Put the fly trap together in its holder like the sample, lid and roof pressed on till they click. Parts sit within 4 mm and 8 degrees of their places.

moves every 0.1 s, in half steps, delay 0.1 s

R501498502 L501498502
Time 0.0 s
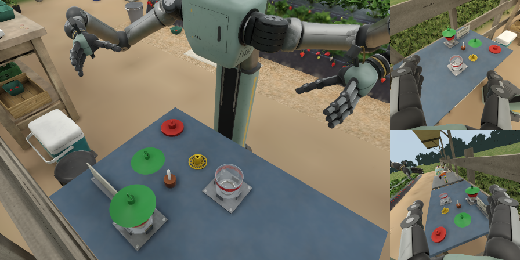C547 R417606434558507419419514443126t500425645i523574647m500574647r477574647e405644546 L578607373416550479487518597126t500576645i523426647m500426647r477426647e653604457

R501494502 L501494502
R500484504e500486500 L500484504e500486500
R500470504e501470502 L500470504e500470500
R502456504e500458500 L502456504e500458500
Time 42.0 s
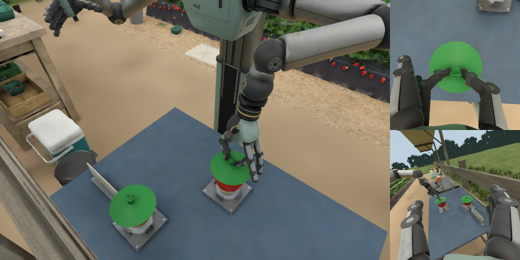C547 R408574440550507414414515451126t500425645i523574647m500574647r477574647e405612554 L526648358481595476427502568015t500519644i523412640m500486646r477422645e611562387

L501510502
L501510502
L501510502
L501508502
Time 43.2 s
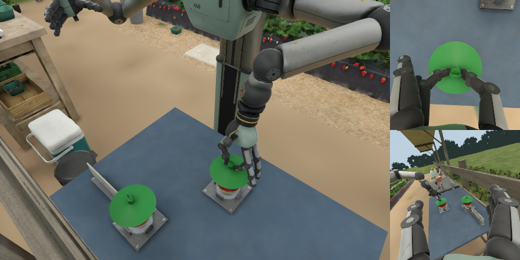C547 R408574441550507414414514451126t500425645i523574647m500574647r477574647e405612553 L526653358480595475427502568014t500517643i523412640m500485645r477422645e610564386

L505530502
L502500499500500500500
R503500496 L504500500502500499500
hold
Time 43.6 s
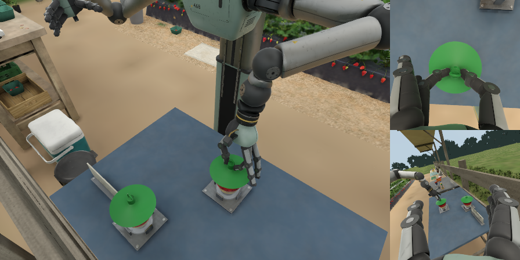C547 R408575440550507414414515451126t500425645i523574647m500574647r477574647e405613553 L526652358480595475427503568015t500518644i523412640m500485645r477422645e610563386

hold
hold
hold
hold
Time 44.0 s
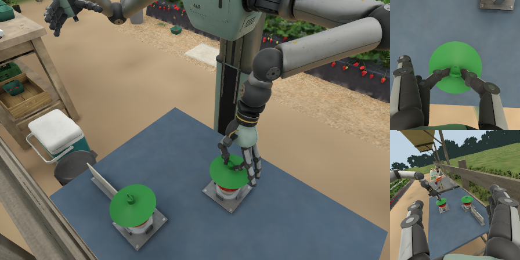C547 R408574440550507414414515451126t500425645i523574647m500574647r477574647e405613553 L526652358480595475427502568015t500518644i523412640m500485645r477422645e610563386

L505508502
L505512502
L505516502501500497500
L505522502
L505526502
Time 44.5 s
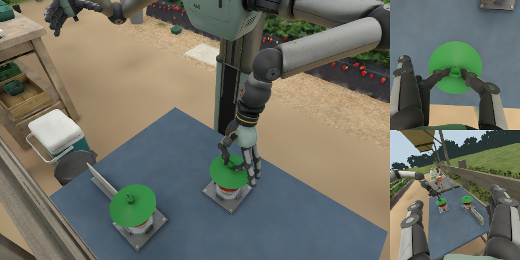C547 R408574441550507414414514451126t500425645i523574647m500574647r477574647e405613553 L526653358481595475427503568014t500517643i523412640m500485645r477422645e610563386

L505530502
L507534501
L507538501
L507540501
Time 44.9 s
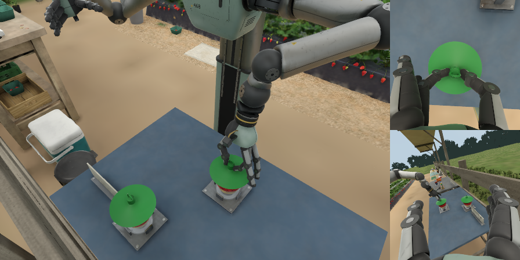C547 R408574441550507414414514451126t500425645i523574647m500574647r477574647e405613553 L526653358480595474427503568015t500517643i523412640m500484645r477422645e610563386

L507546501
L509550500
L502502495500500500500
R502502490
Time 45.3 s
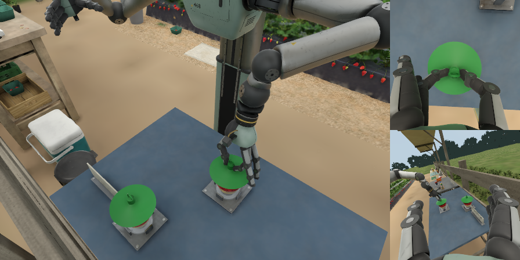C547 R408574442550507414414514451126t500425645i523574647m500574647r477574647e405612553 L526653359480594474427503568015t500516642i523412640m500484644r477422645e609563386

hold
hold
hold
hold
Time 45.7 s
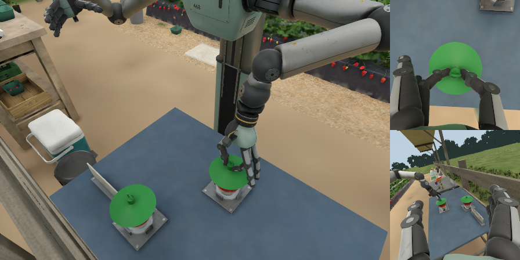C547 R408575440550507414414514451126t500425645i523574647m500574647r477574647e405613553 L525653358480594474427503568015t500517643i523412640m500485645r477422645e610563386

hold
Lt500491497m500516494
L502504499t500498499m500504499
Lt500501500m500499500
hold
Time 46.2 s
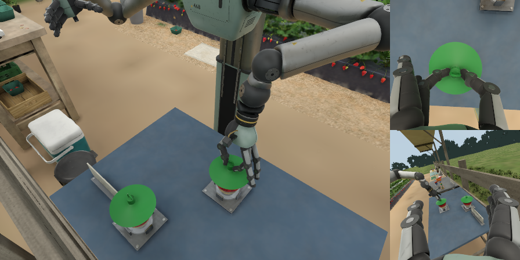C547 R408575440550507414414515451126t500425645i523574647m500574647r477574647e405613553 L525653358480594474427503568015t500518643i523412640m500485645r477422645e610563386

Lt500501500m500499500
Lt500501500
Lt500503500m500498500
Lt500503500
L501498502m500498500
L502478504t500508501i500496497m500494500r500493496
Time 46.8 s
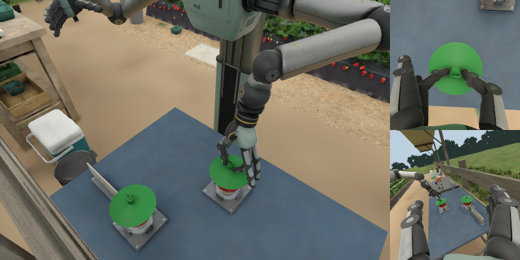C547 R408575440550507414414515451126t500425645i523574647m500574647r477574647e405613553 L525653358480594474427503568021t500520643i523412640m500482645r477422645e610563386

L504454507t500512502i500491493m500490501r500486492
L508438520496500502500t500513502m500487501r500481488
L514434536495500503500t500509501i500493495r500484490
L521446552492500502500i500489491r500489492
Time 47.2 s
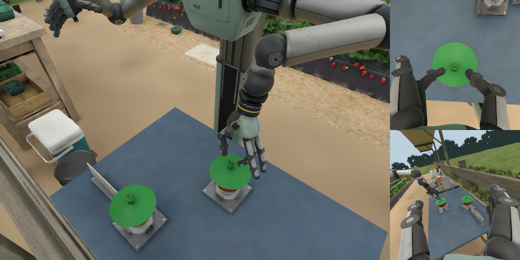C547 R408575440550507414414515451126t500425645i523574647m500574647r477574647e405613554 L526643360479594473427503568042t500531645i523408638m500471646r477408637e613563388

L525462561490500503500r500493495
L522478554493500504500r500497497
L516490544496500502500r500496497
L509498527r500498498
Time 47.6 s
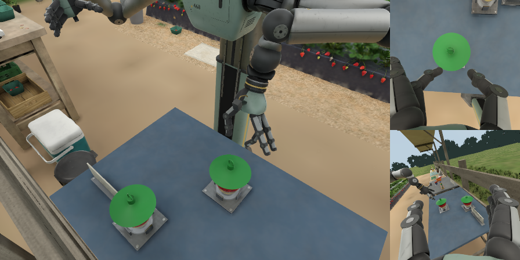C547 R408575440550507414414515451126t500425645i523574647m500574647r477574647e405613554 L531636372477592467427506568049t500534645i523398630m500468646r477399631e620565393

hold
hold
Lr500498498
hold
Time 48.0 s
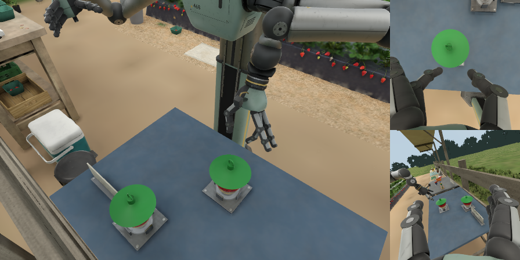C547 R408575440550507414414515451126t500425645i523574647m500574647r477574647e405613553 L532636374477592467427506568049t500534645i523398629m500468646r477400632e621565393

hold
hold
hold
hold
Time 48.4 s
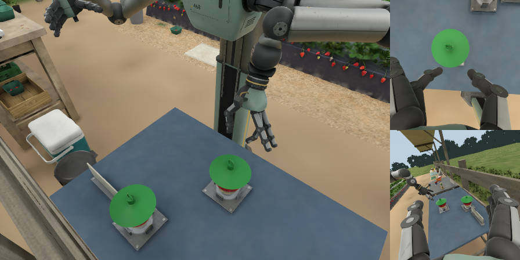C547 R408575440550507414414515451126t500425645i523574647m500574647r477574647e405613553 L532636374477592467427506568049t500534645i523398629m500468646r477400631e621565393

hold
hold
hold
hold
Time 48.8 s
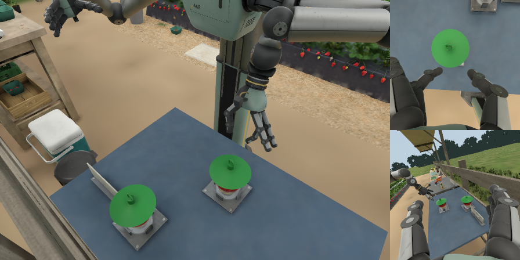C547 R408575440550507414414515451126t500425645i523574647m500574647r477574647e405613553 L532636374477592467427506568049t500534645i523398629m500468646r477400631e621565393

done
